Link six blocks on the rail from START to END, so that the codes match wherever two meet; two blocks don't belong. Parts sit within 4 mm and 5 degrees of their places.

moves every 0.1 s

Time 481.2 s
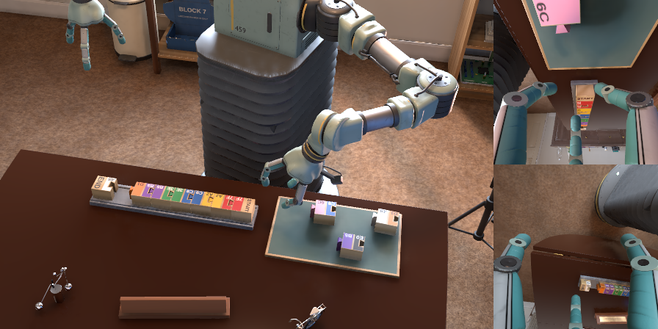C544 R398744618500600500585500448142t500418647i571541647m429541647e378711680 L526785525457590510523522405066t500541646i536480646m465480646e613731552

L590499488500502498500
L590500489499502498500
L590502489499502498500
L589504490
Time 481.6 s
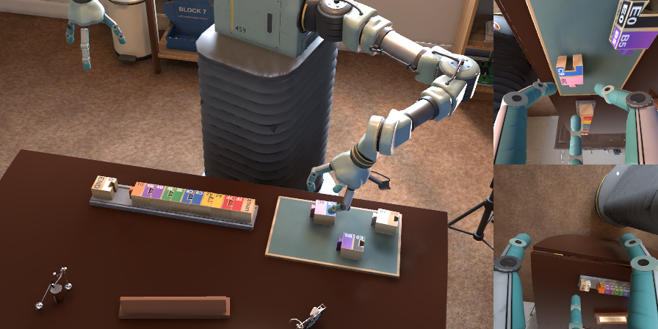C544 R398744618500600500585500448142t500418647i571541647m429541647e378711680 L554786520459591511521521405066t500541646i536480646m465480646e627729565

L588507490500501498500
L580510491500501498500
L570511492
L553510494
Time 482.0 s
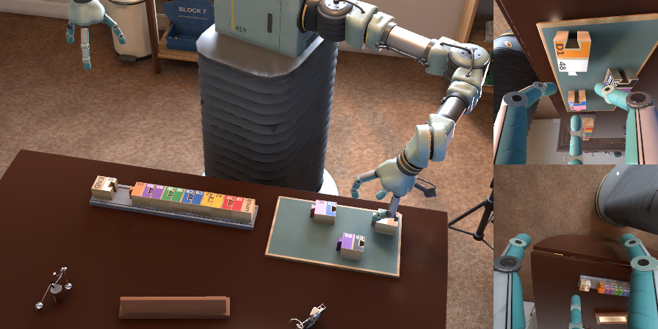C544 R398744618500600500585500448142t500418647i571541647m429541647e378711680 L579789517460591511521521404066t500541646i536480646m465480646e635727573

L537507496
L521503498
hold
hold
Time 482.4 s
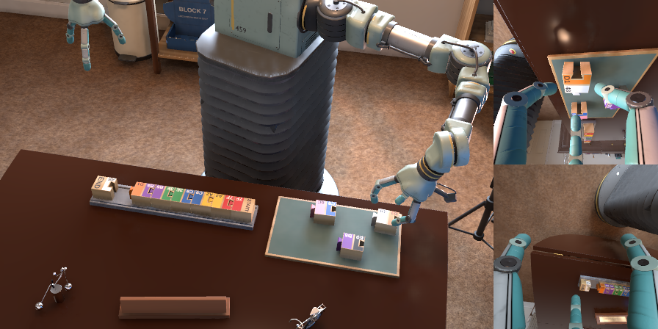C544 R398744618500600500585500448142t500418647i571541647m429541647e378711680 L589791516461591511520521404066t500541646i536480646m465480646e636727575

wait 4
L499499501
L498498502
hold
hold
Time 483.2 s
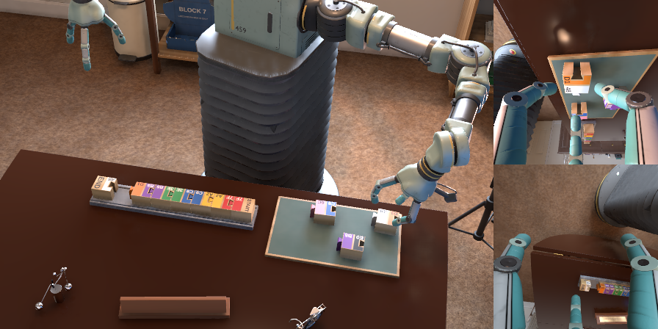C544 R398744618500600500585500448142t500418647i571541647m429541647e378711680 L589791516461591511521520404066t500541646i536480646m465480646e636727575

hold
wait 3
L499502501
L498506501
L497513502
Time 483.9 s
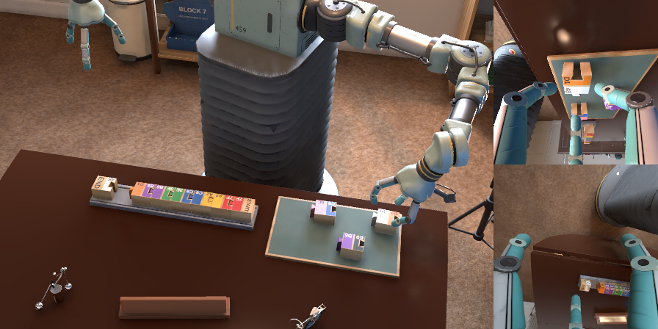C544 R398744618500600500585500448142t500418647i571541647m429541647e378711680 L589792516461591511521520404066t500541646i536480646m465480646e636727575

L496518502t500497500i497502500m503501500
L496520502t500493500i494503500m506503500
L496519502t500496500m505503500
L496515502i498501500m501501500
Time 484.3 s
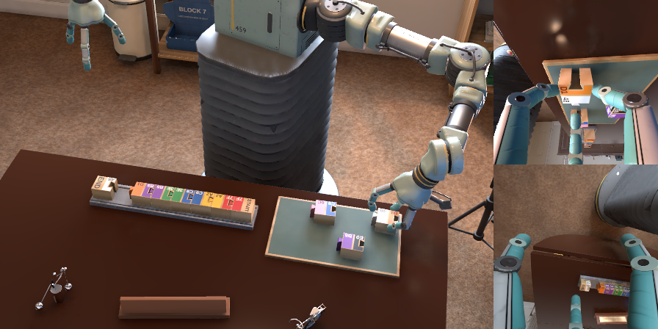C544 R398744618500600500585500448142t500418647i571541647m429541647e378711680 L587798516461591511521521404056t500536646i531482646m469482646e635728574

L497511502t500502500m503502500
L498506502m504502500
hold
Lt500496499i495503499m503502499
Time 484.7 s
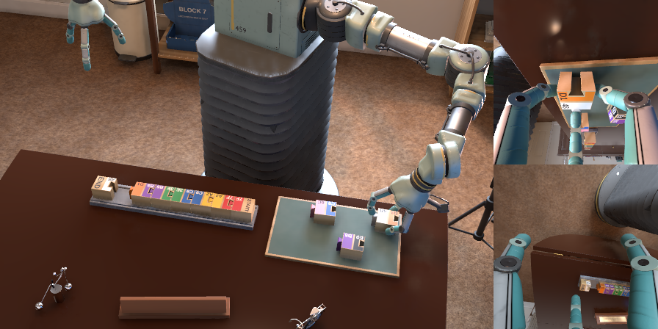C544 R398744618500600500585500448142t500418647i571541647m429541647e378711680 L587801516461591511521520404054t500538646i531482646m472484646e635729573

Lt500490498i489507497m508505497
Lt500486496i483510494m514508494
Lt500487497m513507495
Lt500486497i484511494m512506496
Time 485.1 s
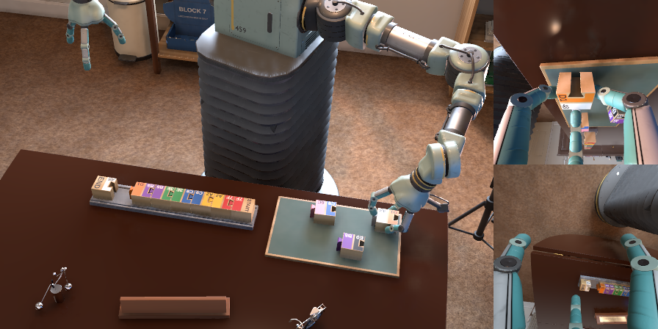C544 R398744618500600500585500448142t500418647i571541647m429541647e378711680 L587801516461591511521520404047t500534646i527482646m476486644e635729574

Lt500487497i485512494
hold
hold
L500494501
L500487501
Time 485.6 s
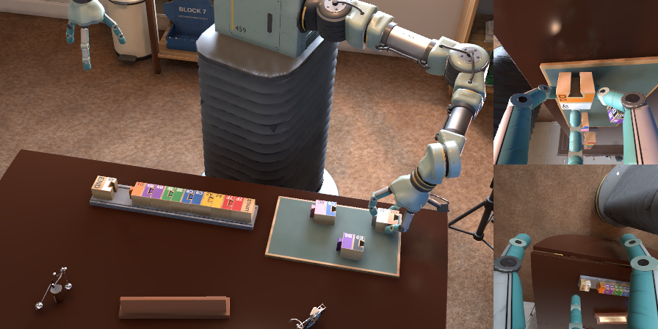C544 R398744618500600500585500448142t500418647i571541647m429541647e378711680 L587800517461591511521520404047t500534646i527482646m476486645e635729574

L499473501
L495460501
L479454504
L459455507i485513494
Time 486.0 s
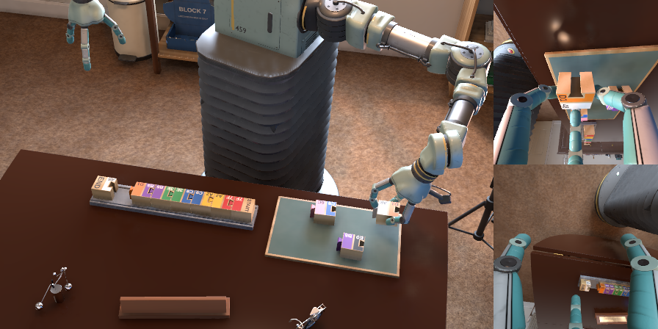C544 R398744618500600500585500448142t500418647i571541647m429541647e378711680 L586791517461591511521520404047t500534646i528482646m476486645e636727575

L438466510
L425478512
Re500500500 L418489513500500501500e475502470
L415495514500500502500
